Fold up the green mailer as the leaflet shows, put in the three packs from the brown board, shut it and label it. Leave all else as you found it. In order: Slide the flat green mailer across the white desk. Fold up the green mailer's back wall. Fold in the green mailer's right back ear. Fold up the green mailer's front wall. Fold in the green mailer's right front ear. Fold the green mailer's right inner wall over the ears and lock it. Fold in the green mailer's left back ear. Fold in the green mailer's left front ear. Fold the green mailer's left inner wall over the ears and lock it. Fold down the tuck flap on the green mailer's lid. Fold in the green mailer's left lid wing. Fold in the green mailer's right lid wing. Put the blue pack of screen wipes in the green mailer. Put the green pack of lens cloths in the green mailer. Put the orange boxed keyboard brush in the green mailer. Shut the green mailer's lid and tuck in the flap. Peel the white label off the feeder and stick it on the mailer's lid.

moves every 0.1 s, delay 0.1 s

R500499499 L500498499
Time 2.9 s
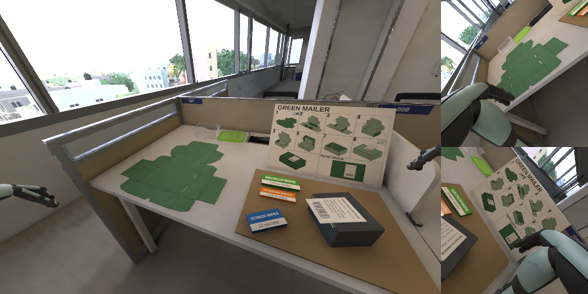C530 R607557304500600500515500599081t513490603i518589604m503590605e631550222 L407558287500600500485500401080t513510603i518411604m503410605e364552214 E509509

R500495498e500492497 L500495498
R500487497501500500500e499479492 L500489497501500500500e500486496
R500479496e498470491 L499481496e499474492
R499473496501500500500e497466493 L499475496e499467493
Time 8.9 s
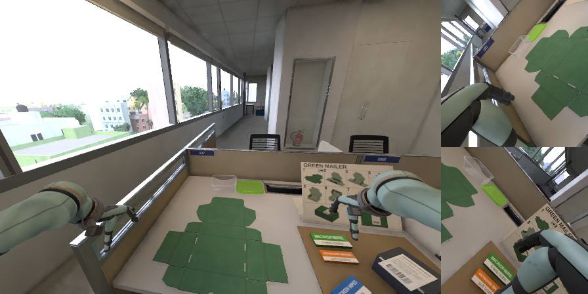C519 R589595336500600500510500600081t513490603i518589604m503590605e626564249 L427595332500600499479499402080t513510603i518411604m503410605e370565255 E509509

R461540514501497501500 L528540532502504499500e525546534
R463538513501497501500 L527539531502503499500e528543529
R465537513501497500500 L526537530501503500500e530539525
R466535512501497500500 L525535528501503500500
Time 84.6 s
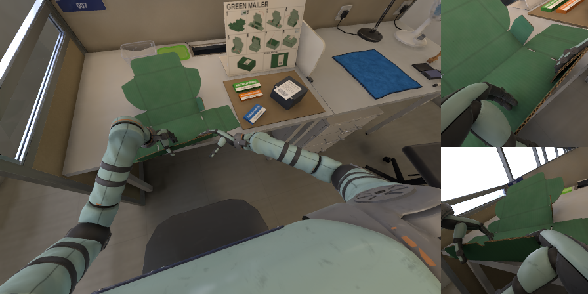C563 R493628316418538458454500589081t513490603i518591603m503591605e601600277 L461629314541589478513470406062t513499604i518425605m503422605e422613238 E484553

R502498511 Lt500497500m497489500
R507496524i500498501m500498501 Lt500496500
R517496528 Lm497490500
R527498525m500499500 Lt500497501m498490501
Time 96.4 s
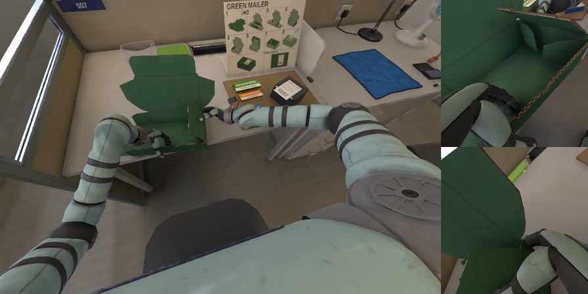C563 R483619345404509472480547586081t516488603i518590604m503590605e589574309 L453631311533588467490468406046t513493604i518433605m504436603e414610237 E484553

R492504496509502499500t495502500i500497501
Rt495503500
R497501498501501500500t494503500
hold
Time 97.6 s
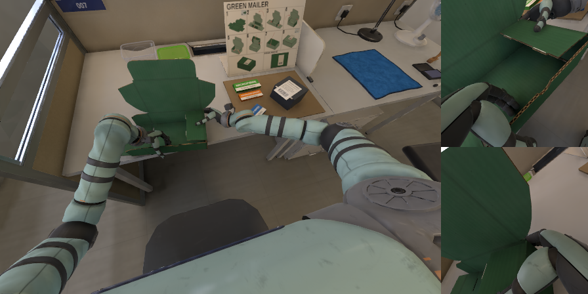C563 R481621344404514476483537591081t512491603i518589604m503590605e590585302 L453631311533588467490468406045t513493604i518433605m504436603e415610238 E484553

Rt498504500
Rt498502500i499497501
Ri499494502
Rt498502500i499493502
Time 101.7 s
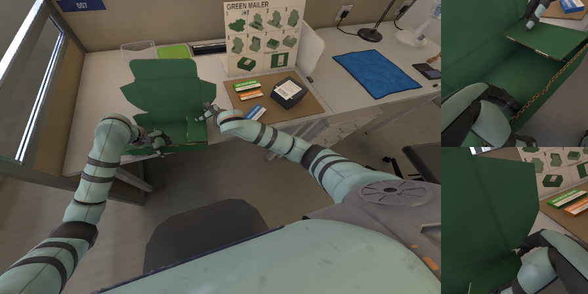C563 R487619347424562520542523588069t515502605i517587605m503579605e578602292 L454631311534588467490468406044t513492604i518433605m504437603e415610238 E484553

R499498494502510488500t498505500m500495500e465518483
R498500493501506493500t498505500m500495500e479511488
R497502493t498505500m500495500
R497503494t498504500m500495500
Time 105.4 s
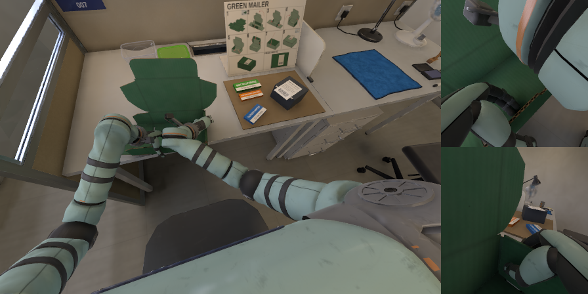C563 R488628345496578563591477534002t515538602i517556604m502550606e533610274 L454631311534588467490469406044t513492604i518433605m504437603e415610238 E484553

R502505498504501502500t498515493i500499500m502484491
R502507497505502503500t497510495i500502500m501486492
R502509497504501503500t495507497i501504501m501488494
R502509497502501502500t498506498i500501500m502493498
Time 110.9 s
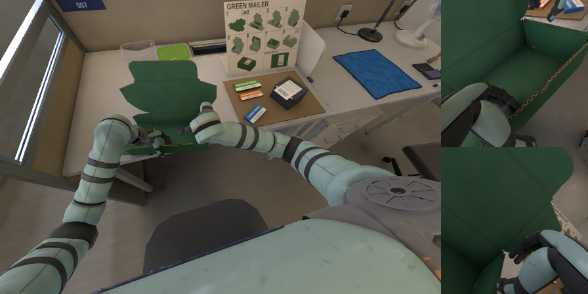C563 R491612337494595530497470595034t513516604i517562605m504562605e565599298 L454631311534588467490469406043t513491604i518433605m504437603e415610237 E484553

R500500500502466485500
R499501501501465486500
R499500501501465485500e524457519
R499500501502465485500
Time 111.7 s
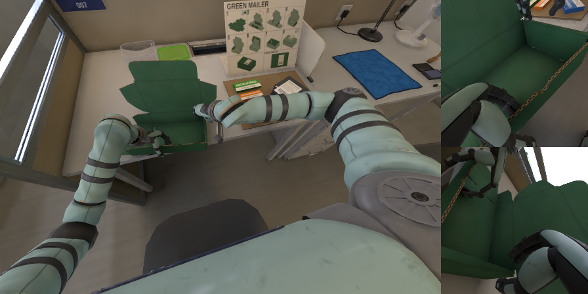C563 R490613338503592538408488537034t513516604i517562605m504562605e584567314 L454631311534588467490469406043t513491604i518433605m504437603e415610237 E484553

R499512502509470488500
R500520503515477493500
R500526503519485498500
R500525501519490500500e504527490
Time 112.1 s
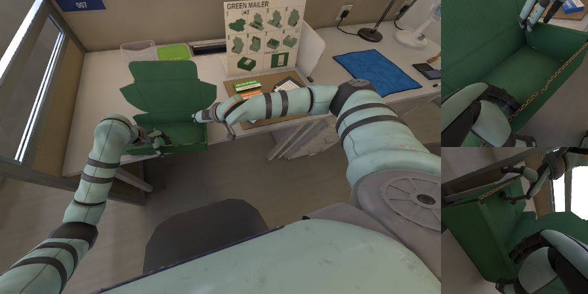C563 R490620340498583555400499497034t513516604i517562605m504562605e585562316 L454631311534588467490469406043t513491604i518433605m504437603e415610237 E484553

R500520501515493500500
R500511500509496500500
hold
hold
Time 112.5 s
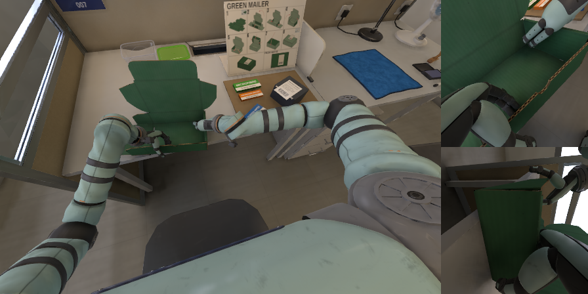C563 R490627341492572569401501488034t513516604i517562605m504562605e586571312 L454631311534588467490469406043t513491604i518433605m504437603e415610237 E484553

hold
hold
hold
R499499499
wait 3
R500504500
R500509500
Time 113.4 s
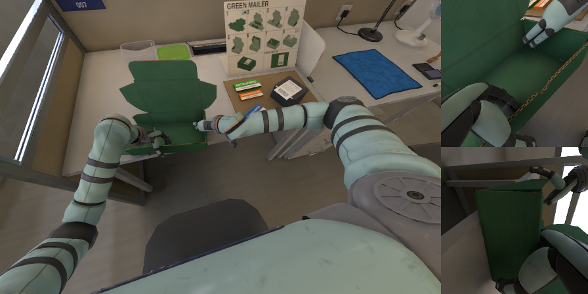C563 R490627341492572569401500489034t513516604i517562605m504562605e586571312 L454631311534588467490469406043t513491604i518433605m504437603e415610237 E484553

R500510499
R500510499
R501510500
Lt500498500i500502500m499495502
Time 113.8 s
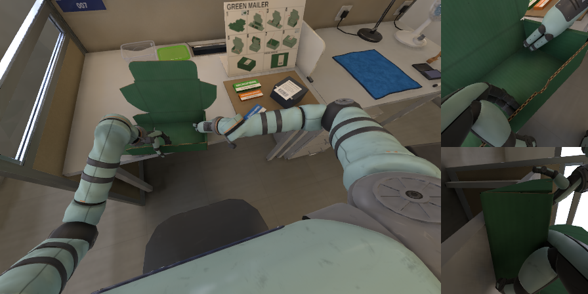C563 R489630341492573568401500489034t513516604i517562605m504562605e585573312 L454631311534588467490469406044t513491604i518433605m504437603e415610238 E484553

hold
hold
hold
R502503502t500502500i500498500m500498500 L500490496
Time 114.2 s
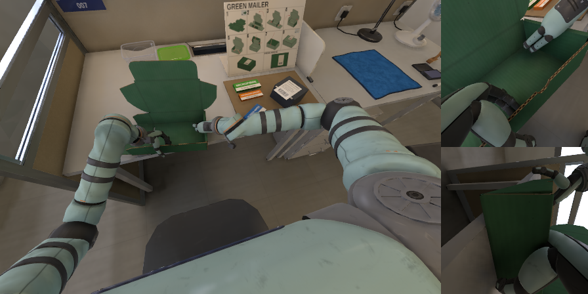C563 R489630341493574567401500489034t513516604i517562605m504562605e585573313 L454631311534588467490469406041t513490604i518434605m504437603e415610238 E484553

R502500502t500504500i500496500m500496500 L498475494t500501500i500497500m499493502e492494506
R502497501504499501500m500496500 L493459495t500505500i500493500m500493501e484487511
R502495500t500504500i500496500m500496500 L485452496502498500500t500507500i500491500m500493500e476481511
R501496500t500503500i500496500m500496500 L469462497509493502500i500493500e479490492
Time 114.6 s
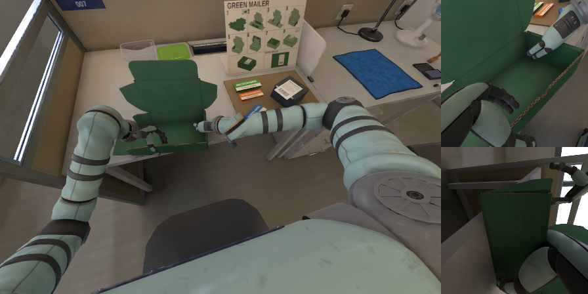C563 R490629340492573568401500488027t513519604i517559605m504559605e586572311 L451618309534588467490469406050t513492605i518430605m503429605e411607239 E484553

Rt500503500i500496500m500496500 L453478497517487503500t500504500m500497500e489505471
Rt500503500i500496500m500496500 L447490497521484504500e500515460
Rt500503500i500496500m500496500 L450498497520484505500e508517459
Rt500504500i501496500m500496500 L461500498515488504500e510512468
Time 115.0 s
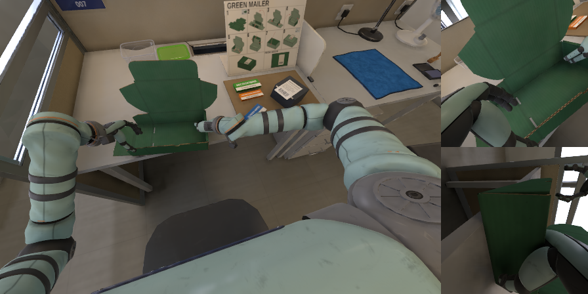C563 R490628340492572569401500488019t513522604i517554605m504554605e586572311 L432610309533594497510493401059t513497605i518425605m503425605e406608229 E484553

Ri501496500m500495500 L474501498511492503500e508508479
Rt500504500i500496500m500495500 L487500499506495502500e505505489
R500499499t500504500i500496500m500495500
R500498499500497500500i500496500m500495500
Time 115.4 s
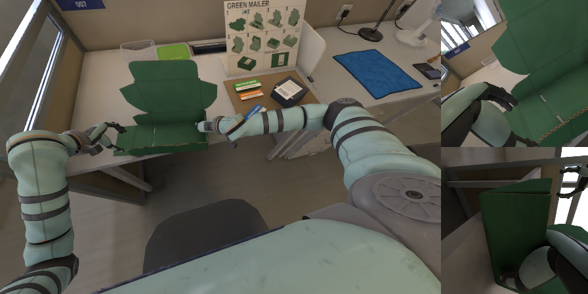C563 R490629340492572569401500488009t513526604i518549605m504548605e586572311 L422611309529595513521507402059t513497605i518425605m503425605e409612219 E484553

R500499498500494500500t499499500i500495500m500497500
R500499497500492500500i500495500m500501500
R500499497500492500500t500505499i500498499m500498499 L500499499
R500499498500492500500t501514496i499496497m500496498
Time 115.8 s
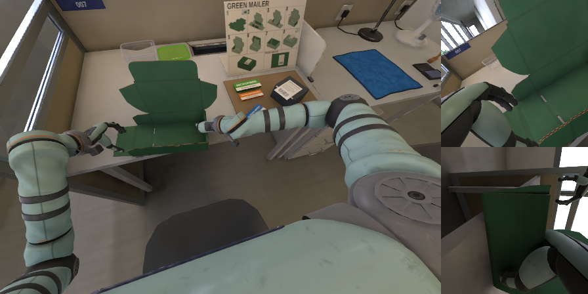C563 R490629340486572568402500479009t513524605i518545606m504547605e587570312 L422611309529595513521507402059t513497605i518425605m503425605e409612219 E484553

R500499498500492500500t502521493i499492496m500494497
Rt502521492i499489495m500494497
Rt502518493
Rm500493497
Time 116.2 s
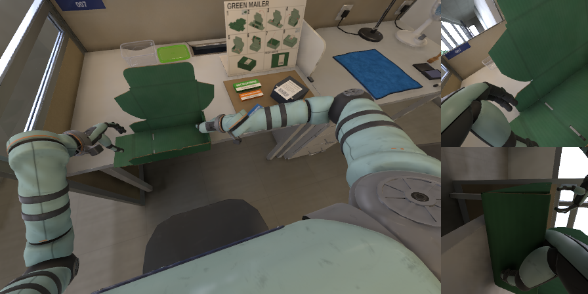C563 R490629339480572566404500471004t513529604i518546605m503546605e587567313 L422611309529595513521507402059t513497605i518425605m503425605e409612219 E484553

R500499499
R500499499500499500500
R500499498500498500500
R501499497500496500500
hold
R500499498
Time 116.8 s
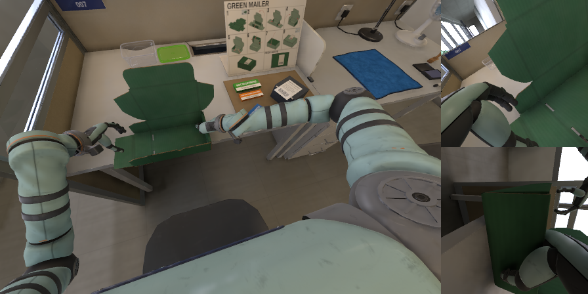C563 R490629339478572566405501467004t513529604i518545605m503545605e587565313 L422611309529595513521507402059t513497605i518425605m503425605e409612219 E484553

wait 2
Rt501514496i499492497m501495498
Rt500505499i500497499m500498499
Rt500499500i500501500m500501500
Ri500502500
Rt500499500i500502500m500502500
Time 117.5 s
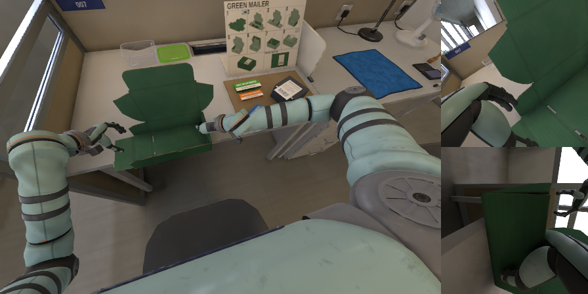C563 R489629339478572565406501467006t513527605i518546605m503546605e587565313 L422611309529595513521507402059t513497605i518425605m503425605e409612219 E484553

Rt500498500i500503500m500503500
Rt500495500i500506500m500508500
Rt500489499i500512500m500513500
Rt500485500i500516501m500517500
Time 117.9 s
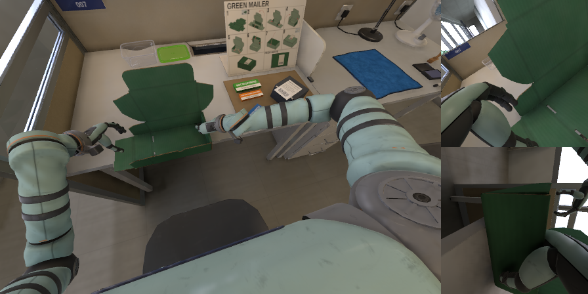C563 R489629339478572565406500467015t512523605i518551605m503551605e587565313 L422611309529595513521507402059t513497605i518425605m503425605e409612219 E484553

Rt500483500i500519500m500518500
Rt500482500i500519500m500518500
Rt500485500i500516500m500516500
Rt500492500
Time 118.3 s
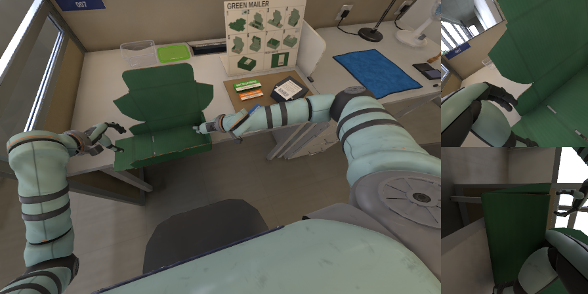C563 R489629339478572565406500467052t512506605i518570605m503570605e587565313 L422611309529595513521507402059t513497605i518425605m503425605e409612219 E484553

hold
hold
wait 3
R501496499
R501486499499501500500
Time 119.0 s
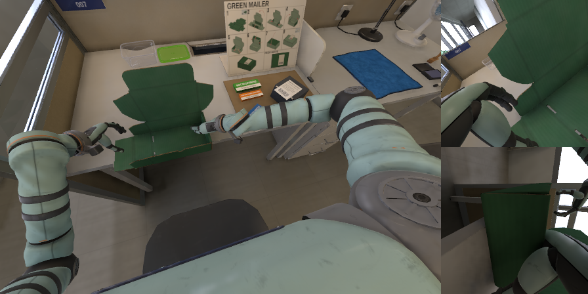C563 R489629339478572565406500467070t512498605i518580606m503581605e587565313 L422611309529595513521507402059t513497605i518425605m503425605e409612219 E484553

R501474498497502500500
R501466496496502499500
R498465494494503498500 L500499501
R488472489487505497500 L498499511499500500500
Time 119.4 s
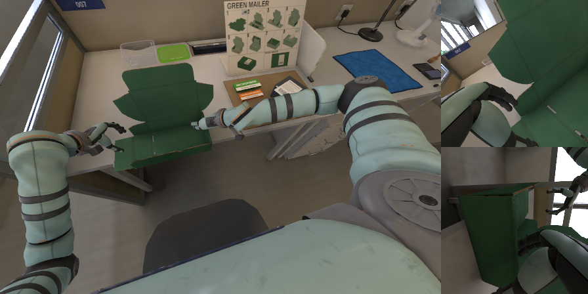C563 R490619338479575563405500469070t512498605i518580606m503581605e588557315 L422611309529595513521507402059t513497605i518425605m503425605e409612219 E484553

R477482483481506497500 L494500523498500500500
R468489479476508496500 L491500532497500499500
R465494477473509495500e453477513 L490500534496500499500
R471505480478507496500e460489509 L492503528497500500500
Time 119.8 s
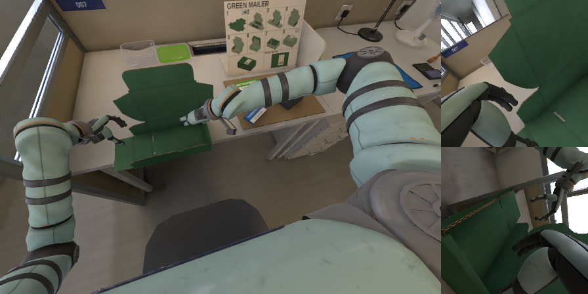C563 R481612331489590543402498479070t512498605i518580606m503581605e577546321 L420612318530595510521503402059t513497605i518425605m503425605e408609228 E484553

R481518485485505498500e473507504 L497508519498500500500
R492530492 L503517510498500500500
R499536497498501500500 L508522503498500500500
R502534498 L508522499
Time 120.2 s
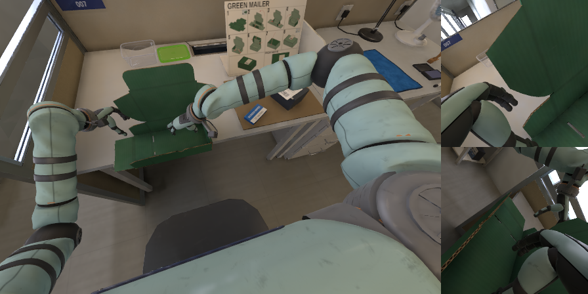C563 R473620324496598521401498487070t512498605i518580606m503581605e564547323 L418617327531595505520498402059t513497605i518425605m503425605e409607236 E484553

R501526499 L506516497
R500519499 L507509486501501503500
R501513499 L510505474502502506500e507511477
R501507498 L517502468506503507500
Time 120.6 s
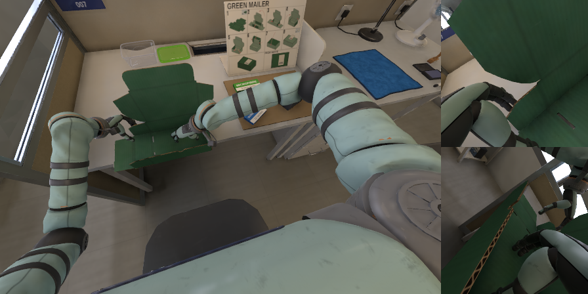C563 R472632324496598520401498488070t512498605i518580606m503581605e563557321 L421625325529596504520498402059t513497605i518425605m503425605e411610231 E484553

L524502469508505506500
R501507500500499500500t503501500i502501500 L531502479509506506500
L537503491509505506500
L537503505509505505500
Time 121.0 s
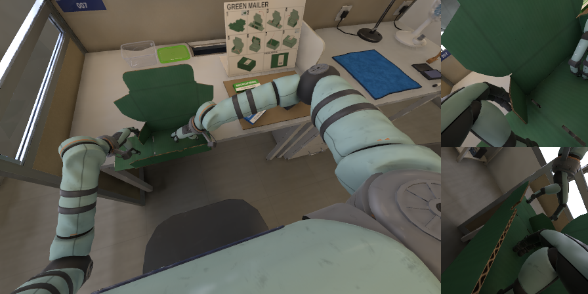C563 R472633324495598521401498487071t510497604i516579606m503581605e562558322 L432626314518597515512513402060t513497605i518423605m503425605e419617217 E484553

R502507500t504502501i503502500 L534502516510505505500i500502500
Rt505502501 L524502522509504504500
Ri504502499 L513502522508503503500
Rt505502501 L506501516505503502500i500499500
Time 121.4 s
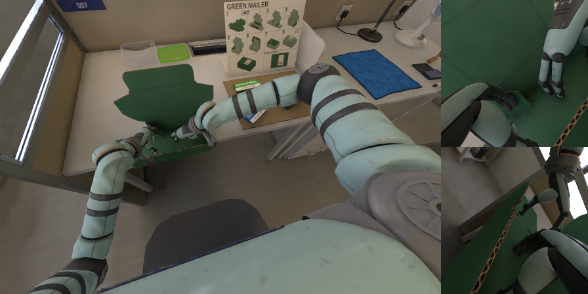C563 R472633324495598521401498487070t511497604i516580606m503581605e562558322 L444628320513596526505525403059t513497605i517426605m503425605e424618219 E484553

Rt505502501 L500500507
Rt506503501i504502500 L492497492498501499500m500498500
L484495479495501497500m500497500
L474494469495503496500m500497500
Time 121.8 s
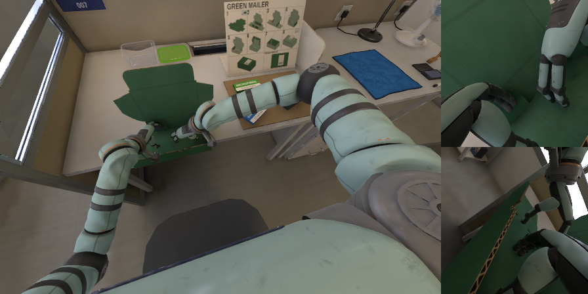C563 R472632324496598521401498487071t511497605i517581605m503581605e562557322 L444628322512595529502528404059t513497605i517425605m504426605e422617220 E484553

L464493463496506495500
Rt506503500i503501501 L456494460499511494500m500499500e454478457
L453495458503515493500m500501500e453469449
Ri503500501 L460496457507516492500e463466448
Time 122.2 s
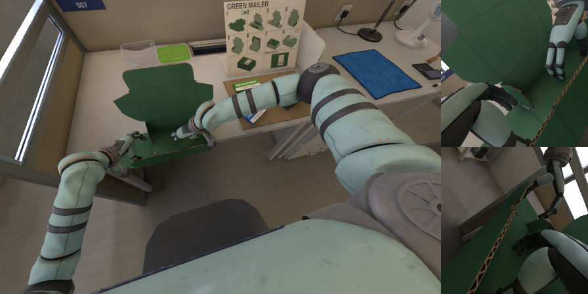C563 R472632324496598521401498487071t512498605i518581605m503581605e562557322 L430626307521595523495524403060t513497605i517425605m504423605e408612206 E484553

Rt507503501 L472498456508515491500e479471451
Rt507503501i502500500 L488502454510514491500e500482452
L503505455512512491500e518494456
Rt507504501 L512506466511508493500
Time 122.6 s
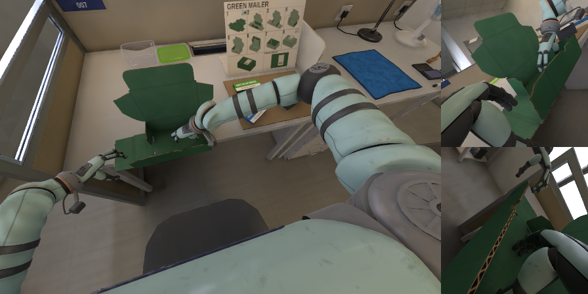C563 R472632324495598521401498487071t512497604i518581606m503581605e563557322 L419625288538588528477538410060t513497605i517425605m504424605e400600183 E484553

L518506480509505495500
Rt508504501 L523506496506501497500
L524507509502497498500
Ri502500500 L514505519497493501500
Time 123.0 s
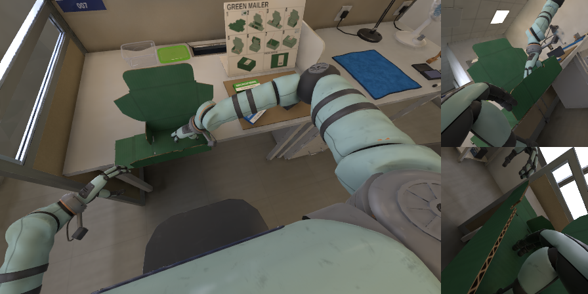C563 R472633325495598521401498487071t512497604i518581606m503581605e562557323 L426628279547581537474552418060t513497605i517425605m504424605e410603174 E484553

Ri502500499 L502501525492491504500e496508520
Rt508504501 L502499532487488507500e495512532
Rt509505501 L508497537483486509500e502519545
L518495536480484510500e513523555
